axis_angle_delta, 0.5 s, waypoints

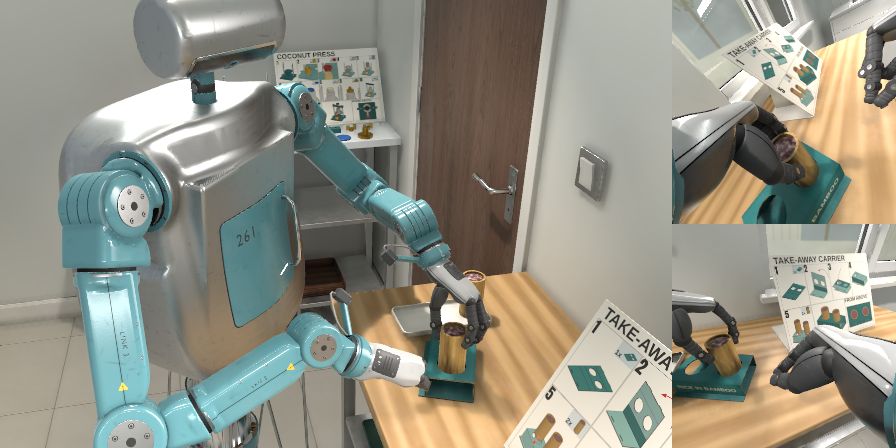R 396 10 119, 1 67 -74, 100 0 1, 0, tips 16 38 125, 18 50 125, 6 44 74. L 427 151 113, 7 -24 -97, -98 17 -12, 42, tips 15 -15 125, 22 -71 125, 4 -72 125. Base. Camera 670 -838 843, -39 80 -45, 90 43 -1

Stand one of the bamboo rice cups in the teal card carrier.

right position: 0.0 0.0 0.0; thumb: -0.1 0.3 -0.1; index: 0.0 0.2 0.0; middle: 0.0 0.0 -0.1
left position: 0.0 0.0 -2.9; rotation: -0.71 -0.66 0.23 0.1; gripper: 2.7; thumb: 0.2 -2.9 -0.7; index: -0.1 1.9 -0.5; middle: 0.1 1.1 -0.3
base: 0.0 0.0 0.0
